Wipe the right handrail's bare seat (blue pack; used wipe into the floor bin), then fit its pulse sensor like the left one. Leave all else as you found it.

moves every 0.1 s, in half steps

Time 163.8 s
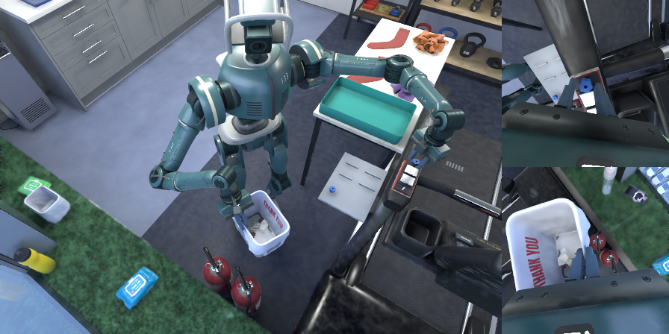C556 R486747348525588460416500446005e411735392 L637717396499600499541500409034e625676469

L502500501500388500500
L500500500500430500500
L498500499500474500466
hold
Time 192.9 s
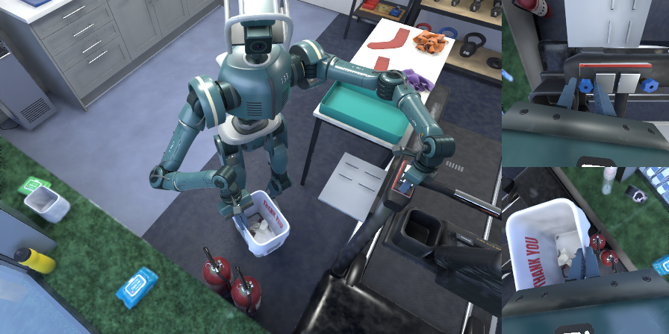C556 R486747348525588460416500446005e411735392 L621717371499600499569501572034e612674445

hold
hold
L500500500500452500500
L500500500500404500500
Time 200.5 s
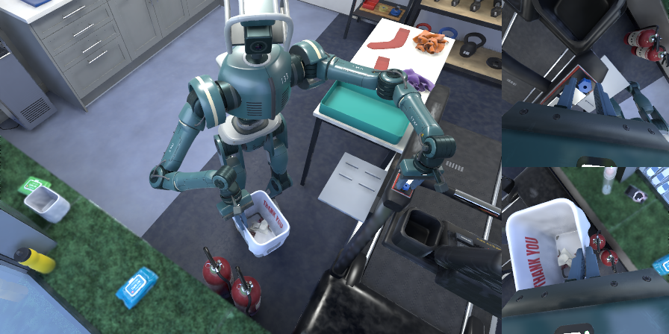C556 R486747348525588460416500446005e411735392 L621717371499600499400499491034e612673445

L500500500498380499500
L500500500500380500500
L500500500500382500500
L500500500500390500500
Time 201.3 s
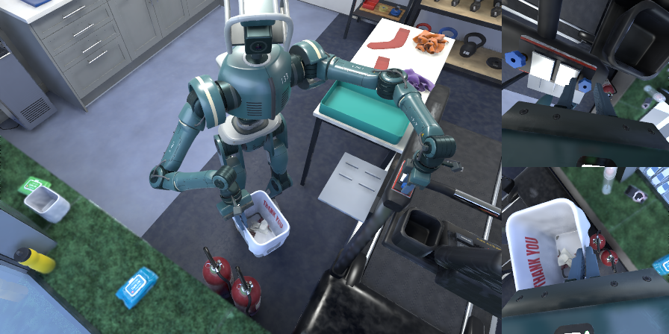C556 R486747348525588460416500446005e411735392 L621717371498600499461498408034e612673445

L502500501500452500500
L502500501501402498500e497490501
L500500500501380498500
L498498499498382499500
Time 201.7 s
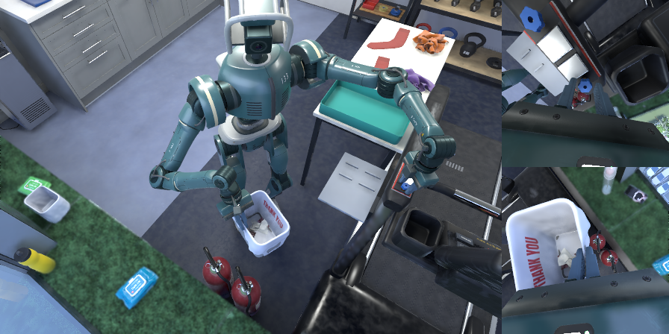C556 R486747348525588460416500446005e411735392 L621717371499600499526499403034e612671445

L499500502498380499500
L501500503500388500500
L500500500500430500500
L500500500500474500466
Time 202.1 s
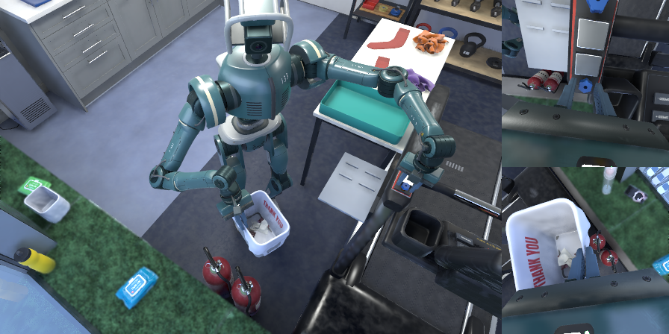C556 R486747348525588460416500446005e411735392 L621717371499600499579500438033e612671446

hold
hold
hold
L500500500500508500500
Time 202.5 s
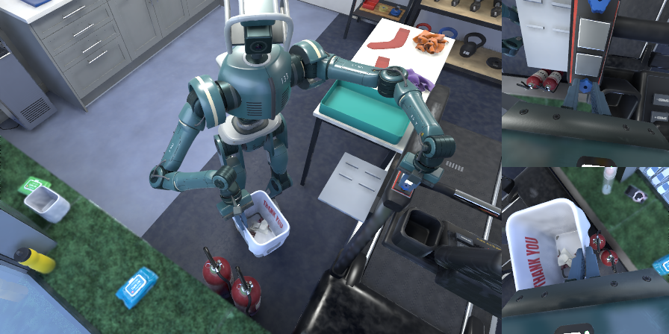C556 R486747348525588460416500446005e411735392 L621717371499600499578500438022e612671446

L500500500500546500500
L500500500502588501500
L500500500502608501500
L500500500502612501500
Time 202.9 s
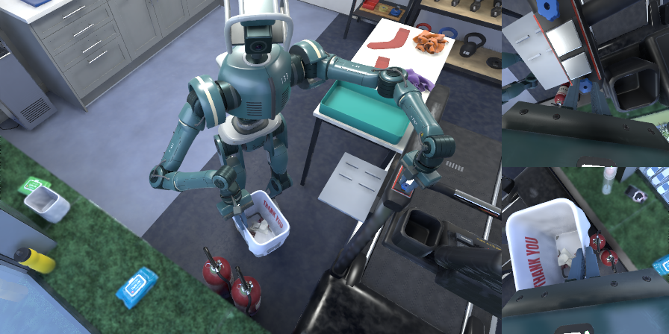C556 R486747348525588460416500446005e411735392 L621717371499600499527499404022e612672446

L500500500502612501500
L500500500502614501500
L500500500502614501500
L500500500502612501500
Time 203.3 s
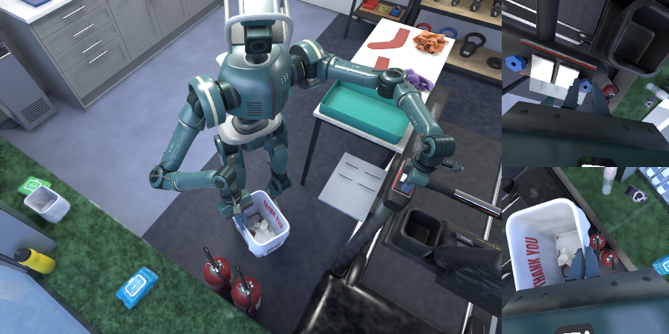C556 R486747348525588460416500446005e411735392 L622717371499600498448498415022e613673446

L500500500502612501500
L500500500502612501500
L500500500502614501500
L500500500502616501500
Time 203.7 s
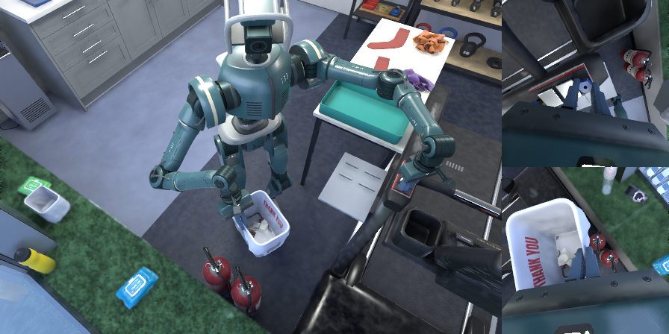C556 R486747348525588460416500446005e411735392 L622717371499600498402498480022e613673446

L500500500502616501500
L500500500502614501500
L500500500502612501500
L500500500502612501500
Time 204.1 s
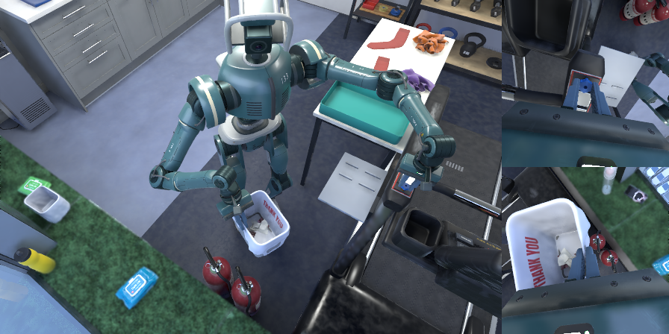C556 R486747348525588460416500446005e411735392 L622717371499600498419500559022e613674445

L500500500500614500500
L500500500500614500500
L498500499502614501500
L498500499502612501500
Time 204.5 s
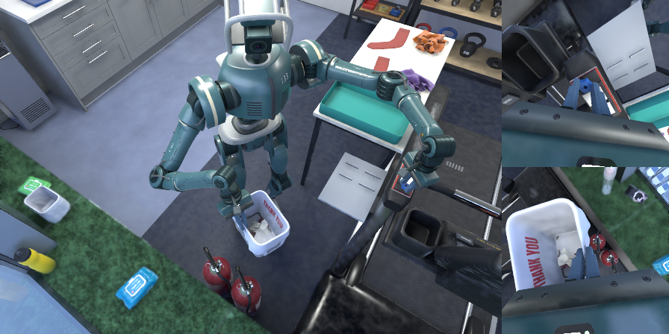C556 R486747348525588460416500446005e411735392 L622717371498600499489501599022e613675445

L498500499500598500500
L500500500500582500500
L500500500500578500500
L500500500500572500500
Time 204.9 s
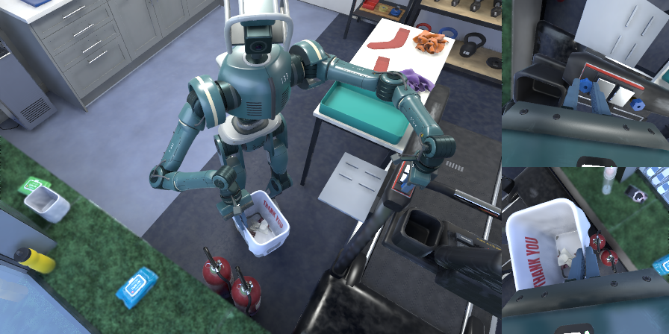C556 R486747348525588460416500446005e411735392 L622717371499600499545502589022e613675445

L498500499500548500500
hold
hold
hold
L500500500500506500516
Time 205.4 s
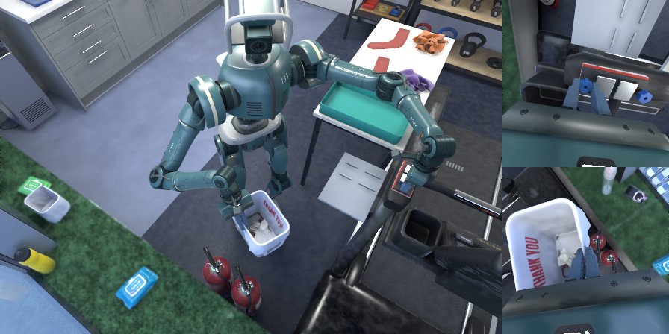C556 R487747348525588460416500446005e411735392 L622717371499600499556502583022e613675445

hold
hold
L499500502
hold
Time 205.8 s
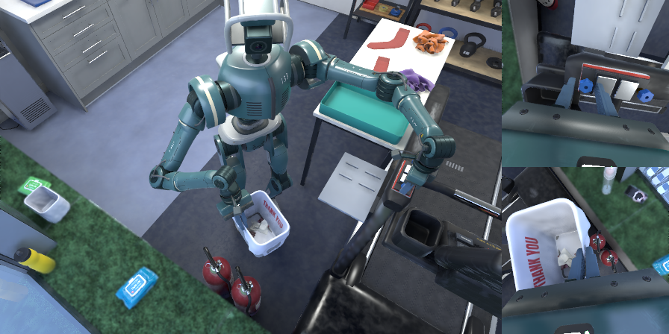C556 R486747348525588460416500446005e411735392 L621717371499600499558502582038e613675445

hold
hold
R485504502 L502488501
R467512504 L500478504500496500540e499484502
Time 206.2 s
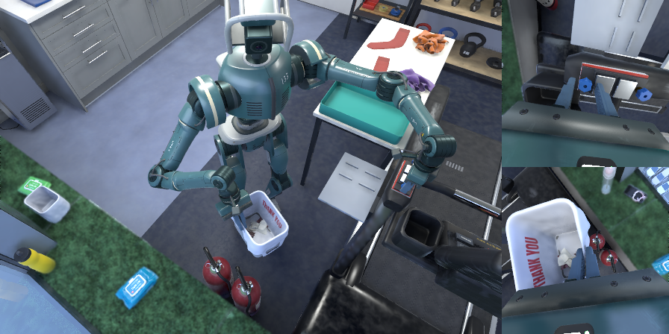C556 R484748348525588460415500447005e410735393 L622716372498600499557502582038e613675445

R439522508 L490468520500480500540e509478520
R418532509 L485466540500462500539
R407536511e424482587 L478474564500442500500
R405536510e448504602 L472486581500426500500
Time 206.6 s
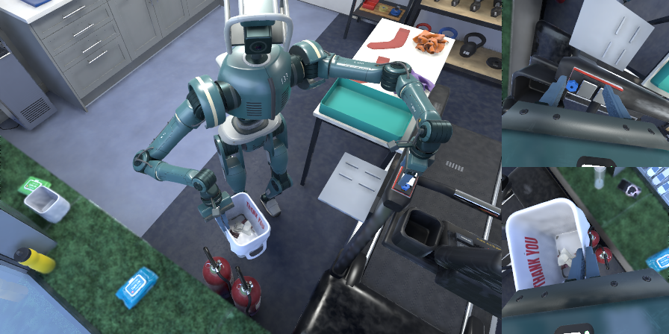C556 R467755350526588461416501446005e395730407 L618710382499600499528502596073e617671453

R399540512e459510611 L466494594500412500500
R397540512e470506608 L463498597500408500500
R396544514 L461502598500408500500
R396546517501504503500 L463506599501406503500
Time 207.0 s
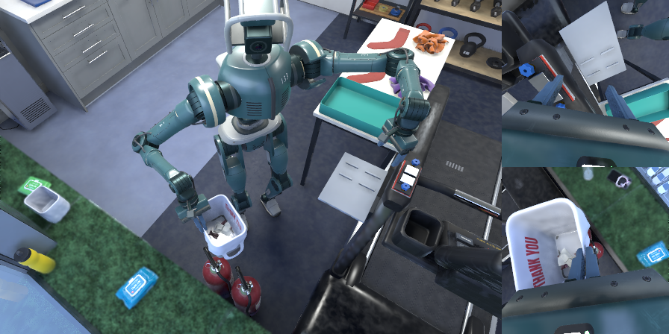C556 R446764353526588460416500446005e388732430 L610710402500600498463502593080e625672472

R405548529502508501500 L464510602501406503500
R413552539500514500500 L463514599502406501500
R419558549500518500500 L463516599502406501500e508506584
R423562554500518500500 L464520598501408503500
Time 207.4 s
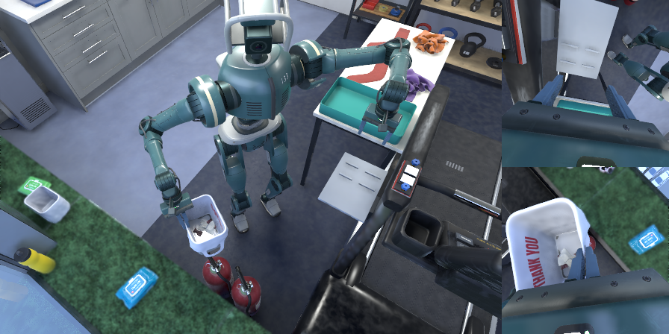C556 R427775361521588458411500455005e389733452 L602713423499600499412500548080e628674490

R425562555500518500500 L465522593500412500500
R426560556500520500500 L466524587502420501500
R427558554500520500500e545510576 L473518568502436501500
R432556550500518500500e549514562 L484512546502456501500
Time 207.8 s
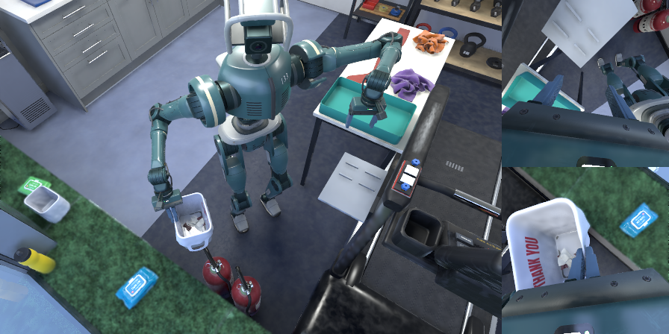C556 R412788373515588455405500468005e396733470 L596718440499600499400499498080e628678505

R448544539501514498500e533506541 L494506522500476500500
R466528526503508499500
R483512513500504500500 L500502500
R494504506500502500500
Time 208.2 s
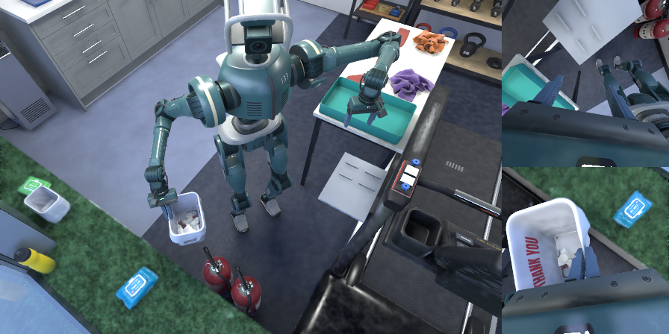C556 R405793378512588455404500474005e401734477 L595719441499600499400499491080e627679508

L500500500
hold
R501498498
hold
R501498498
hold
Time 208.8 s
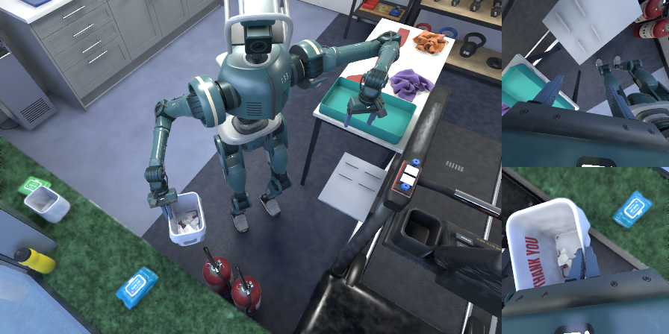C556 R405793378512588455404500474005e401734477 L595718441499600499400499491080e627679508

hold
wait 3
B499501502
B494503509
B487506519
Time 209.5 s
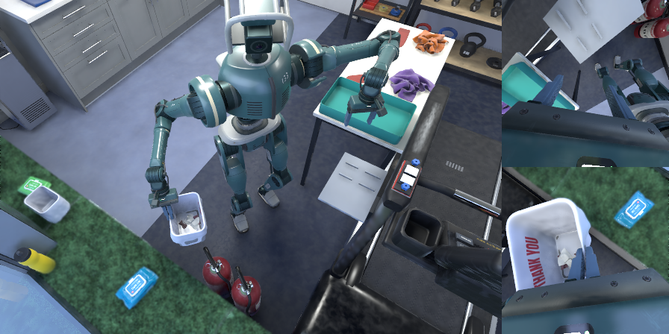C556 R406794377512589455404500473005e401734477 L596719443499600499400499490080e627679510

B480510531
B474513541
B467516551
B461518559
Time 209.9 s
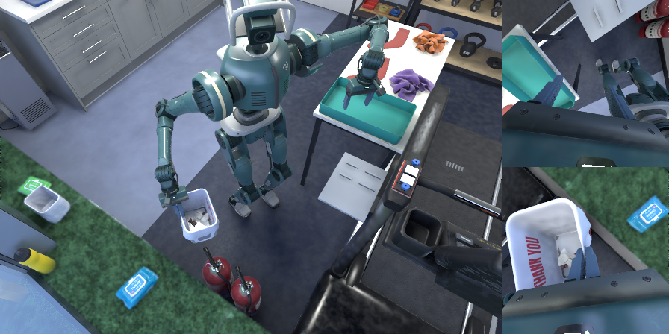C556 R420793380518589457408500460005e401734477 L599719471499600499403499477080e622679537

B456520566
B452521573
R500498500499500497500 B450522577
B448523580
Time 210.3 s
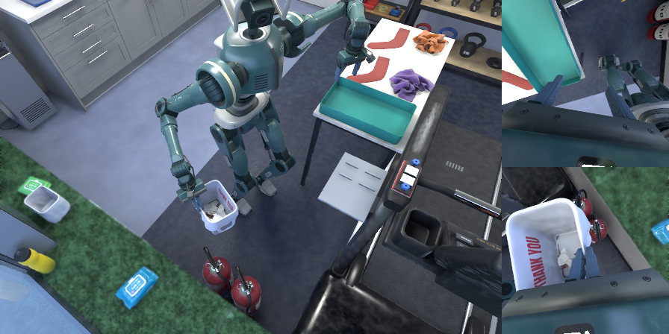C556 R440793389528588462419500441005e401734479 L595719516500600498410499456080e604679584

B448523580
B447523580
B448523579
B451522575
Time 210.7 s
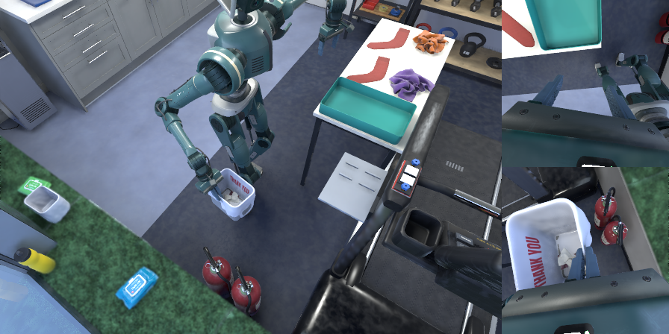C556 R459793403536588470435500424005e400734481 L580718563500600498423499436080e573679631

B455520570
B458519564
B463517557
B469515548
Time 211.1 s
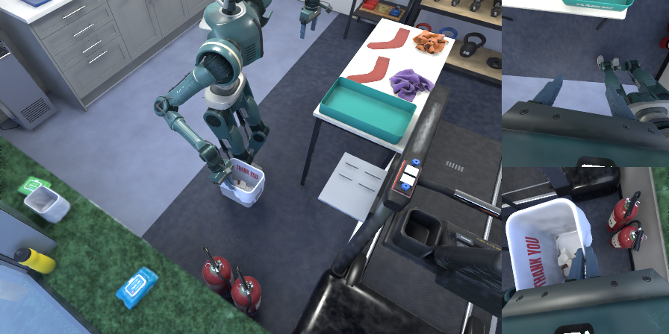C556 R472793416541588477450500413005e399734483 L561718596500600498436499423080e540679663

B476512539
B482509528
B489505517
hold
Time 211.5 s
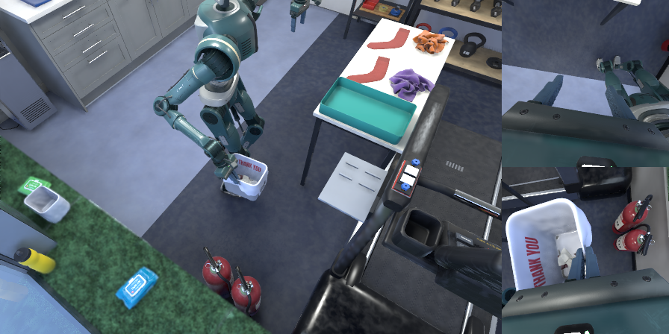C556 R476793422543588480457500410005e399734483 L552718608501600498442499419080e523679675

hold
hold
hold
hold
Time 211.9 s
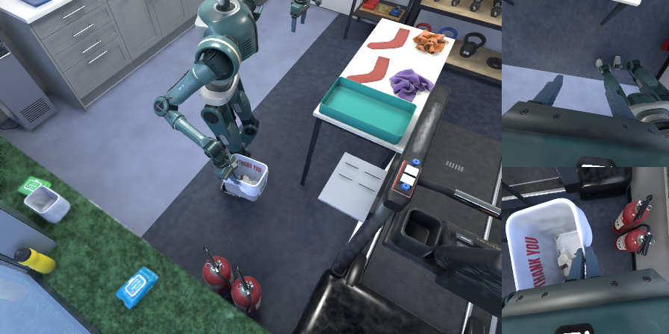C556 R476793422543588480457500410005e399734483 L552718607500600499441499419080e523679675

hold
hold
hold
R500502500 L500504500
R500508500e500510500 L500510500e500510500
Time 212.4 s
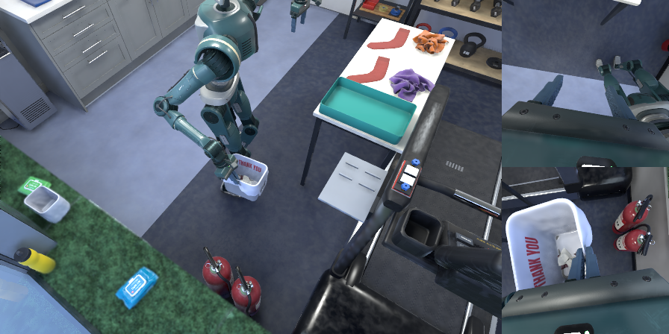C556 R476794422543588480457500410005e399734483 L552719607500600499441499419080e523679675

R500516500e500518500 L500518500e500518500
R500522500e498524499 L500522500e500526500
R500528500e498528499 L500528500e500530500
R499534502e500536500 L500536500e500536500
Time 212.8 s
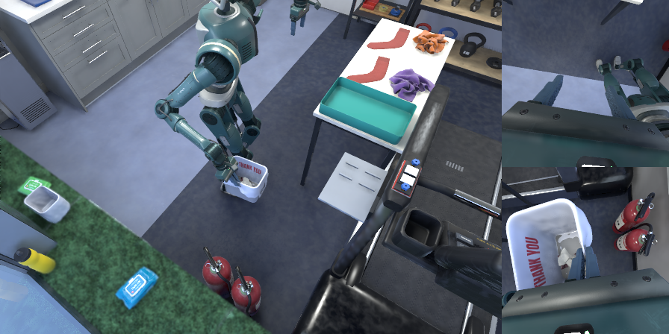C556 R476798421543588480457500410005e399739483 L552724607500600499441499419080e523684675

R499542502e499542502 L500542500e500542500
R500546500e500546500 L500548500e500546500
R500552500e503546499 L500552500e499548502
R500552500e502544501 L500552500e499546502
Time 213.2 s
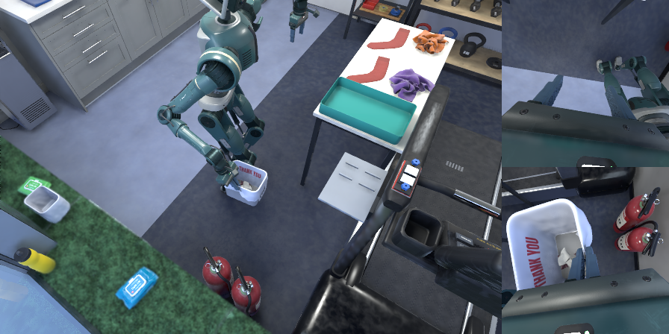C556 R476809422543588480457500410005e399748483 L552734607500600499441499419080e523693675

R500544500e500542500 L500544500e499542502
R502542501e500542500 L499544502e499542502
R502538501e498540499 L499540502e500540500
R499538502e498540499 L500540500e500540500
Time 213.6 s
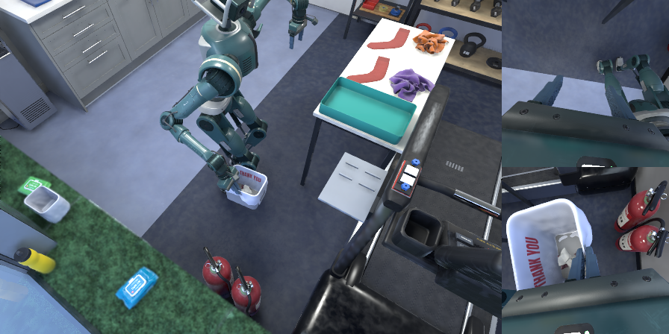C556 R476818422543588480457500410005e399757483 L552743607500600499441499419080e523702675

R499540502e498542499 L500542500e501542498
R500542500e500544500 L500544500e500546500
R500542500e500542500 L500544500e500544500
R500542500e500542500 L500542500e500542500
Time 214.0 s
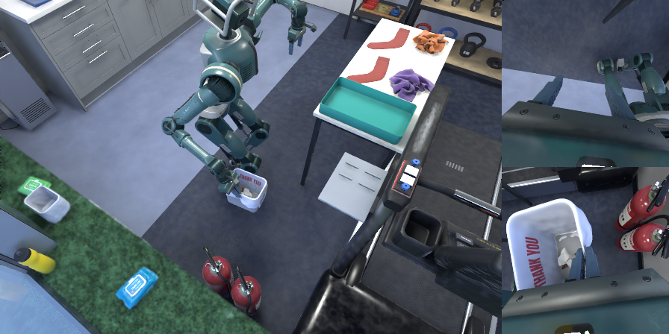C556 R476826422543588480457500410005e399767483 L552751607500600499441499419080e523712675

R500544500e500542500 L500542500e500542500
R500540500e500540500 L500542500e500542500
R500540500e500540500 L500542500e500542500
R500538500e500540500 L500540500e500540500
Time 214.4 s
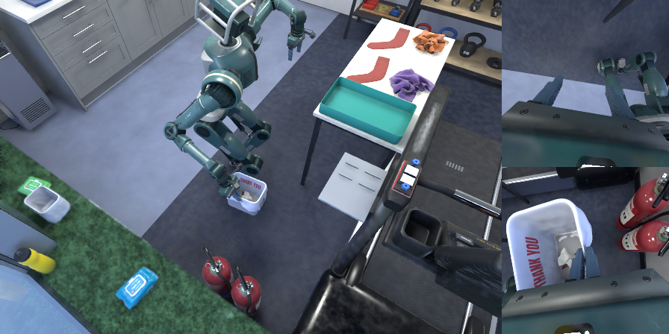C556 R476836421543588480457500410005e399776483 L552762607500600499441499419080e523721675

R499536502e498538499 L500536500e500538500
R499538502e498540499 L500540500e500540500
R500540500e498542499 L500542500e500544500
R500544500e500544500 L502546501e500546500
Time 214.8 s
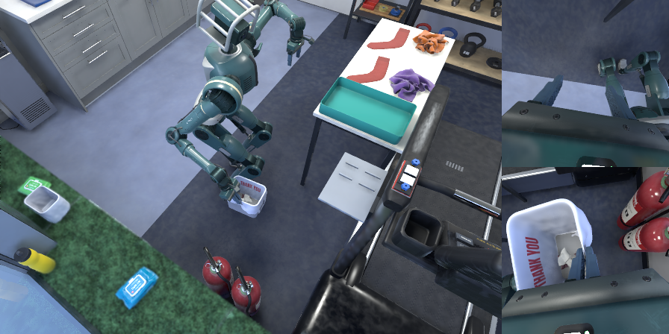C556 R476845422543588480457500410005e399784483 L552770607500600499441499419080e523729675

R502542501e500542500 L500542500e500542500
R502542501e500542500 L500542500e500542500
R500538500e498540499 L500540500e500542500
R500540500e500542500 L499542502e500542500
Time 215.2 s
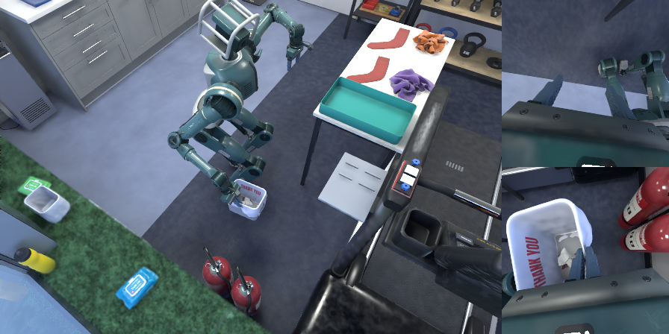C556 R476854422543588480457500410005e399793483 L552779607500600499441499419080e523738675

R500540500e500542500 L499542502e500542500
R500538500e498540499 L500540500e500540500
R500540500e498540499 L500542500e500542500
R500542500e500542500 L500544500e500542500
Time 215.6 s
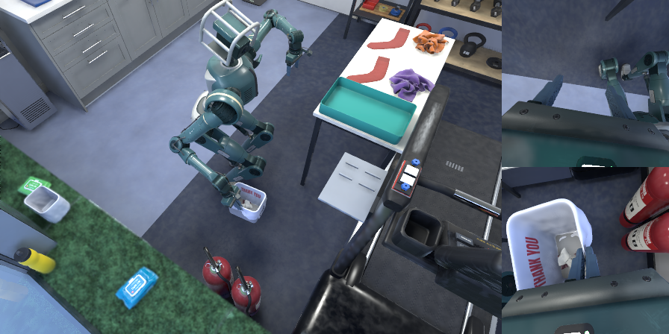C556 R476863422543588480457500410005e399802483 L552788607500600499441499419080e523747675

R500542500e500542500 L500544500e500542500
R499542502e500542500 L500542500e500542500
R499540502e498540499 L500540500e500542500
R500542500e498542499 L500542500e500542500
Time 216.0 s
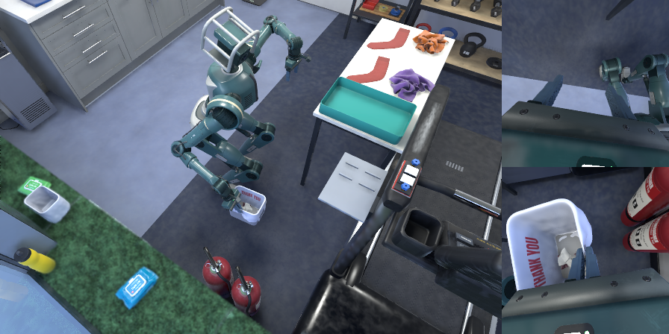C556 R476872422542588480457500410005e399811483 L552797607500600499441499419080e523756675

R500544500e500544500 L500546500e500544500
R500544500e500544500 L500544500e500544500
R500542500e500542500 L500542500e500544500
R500540500e500542500 L500540500e500542500
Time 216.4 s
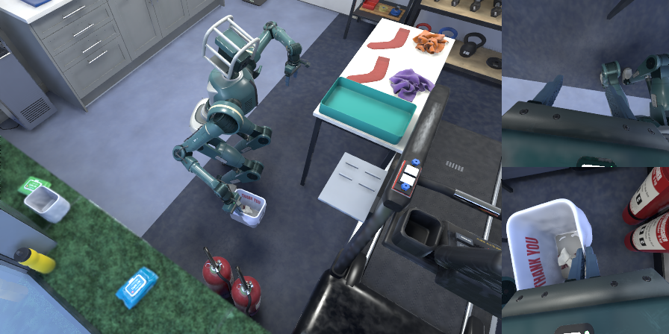C556 R476881422543588480457500410005e399821483 L552806607500600499441499419080e523766675

R502540501e500542500 L500542500e500542500
R502538501e498540499 L500540500e500542500
R500534500e497540498 L500536500e500542500
R500528500e497536498 L500528500e501538498
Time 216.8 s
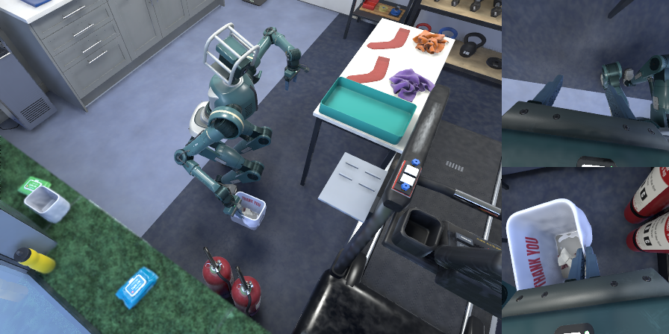C556 R476890422543588480457500410005e399830483 L552815607500600499441499419080e523774675

R500520500e498526499 L500522500e501528498
R500514500e500516500 L500518500e500516500
R500508500e500508500 Le500508500
hold
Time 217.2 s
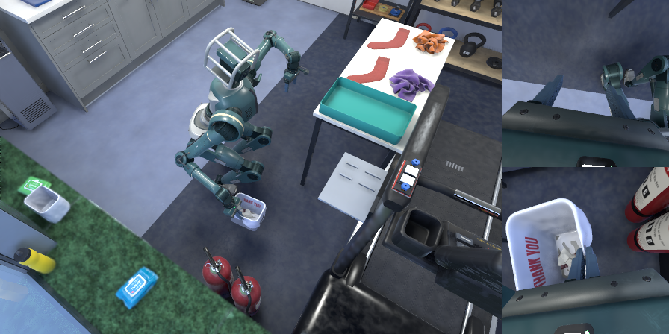C556 R476893422543588480457500410005e399834483 L552818607500600499441499419080e523779675

hold
hold
Re494490491
Re483468474
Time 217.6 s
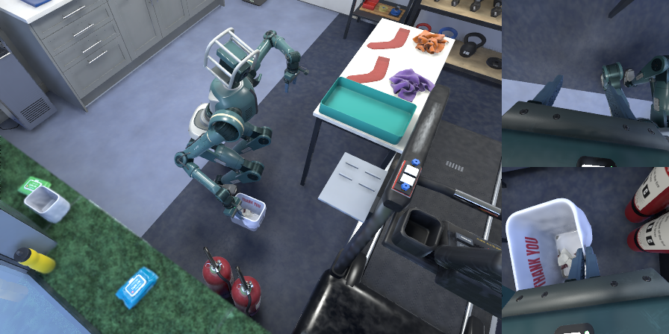C556 R476893421543588480457500410005e398833482 L552818607500600499441499419080e523779675

Re478452459
Re480446453
R500504500e486458461
R503516502501502498500e503496488
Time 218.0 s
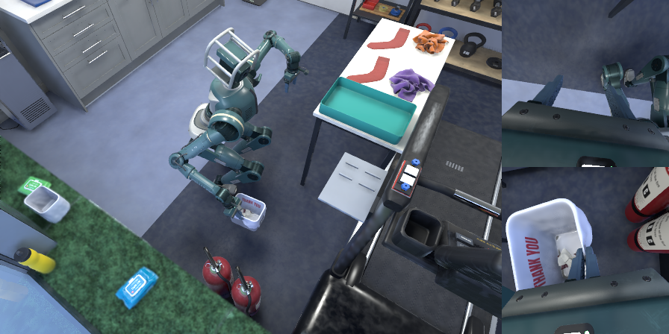C556 R476894422542588480457500410005e394823474 L552818607500600499441499419080e523779675

R511536502500506500500e516530508
R517564503500512500500e528552515
R521584504500514500500 L500502500
R526596504500516500500
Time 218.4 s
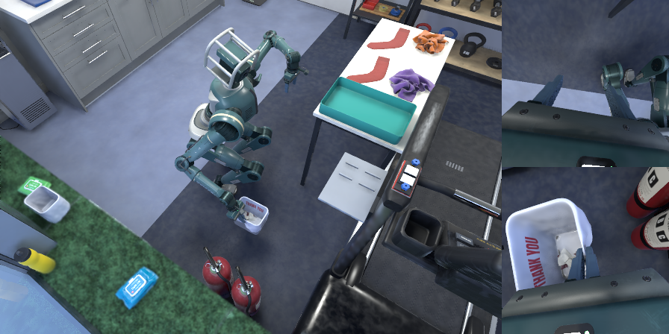C556 R480909422541588476450500414005e400833476 L552818607500600499441499419080e523779675

R527602505501516498500
R526602507501516498500
R525600508500516500500
R528598515500512500500
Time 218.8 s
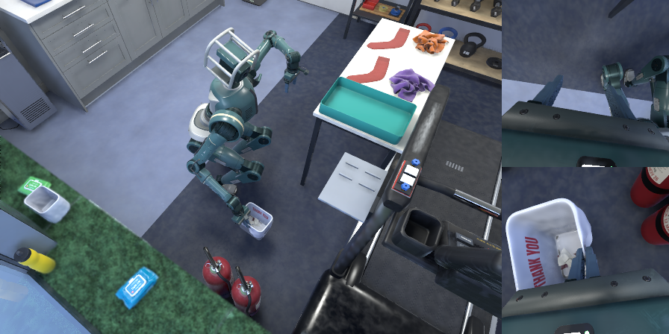C556 R486930423538588472440500420005e413847482 L552818607500600499441499419080e523779675

R529596525500508500500
R530594532
R531592538
R529588536
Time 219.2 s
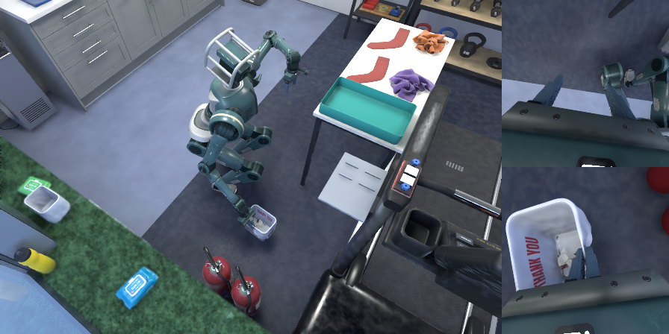C556 R492951430537588471438500421005e426857486 L552818607500600499441499419080e523779675

R527580533
R519566526
R511548513
R504538505
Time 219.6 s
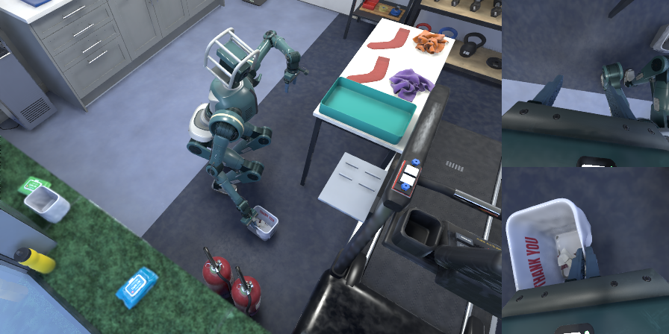C556 R496964435537588471438500421005e438861486 L552818607500600499441499419080e523779675

R502528501
R500520500
R500514500
R497508501502500501500
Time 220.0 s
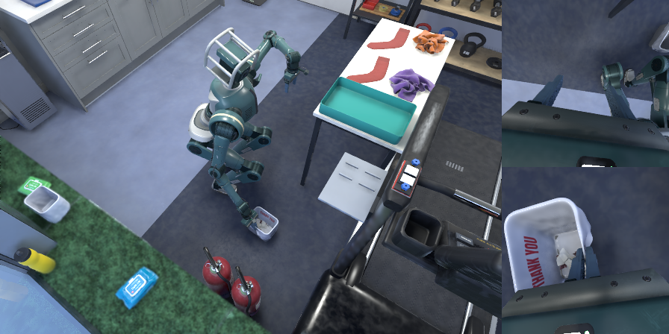C556 R496968435538588471438501422005e441861483 L552818607500600499441499419080e523779675

R497506501
hold
hold
hold
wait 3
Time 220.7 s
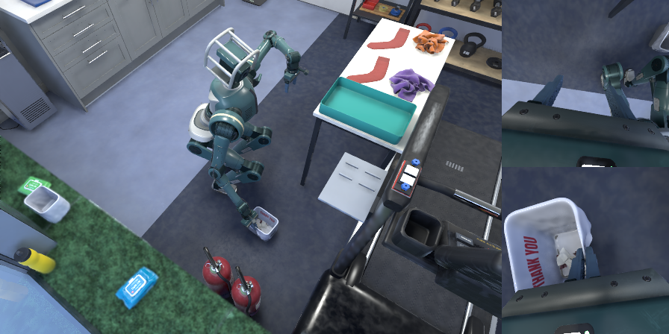C556 R496968435538588472438502422005e441861482 L552818607500600499441499419080e523779675

R497504501498500503490
R497506501
R497508501
R497510501498500503535
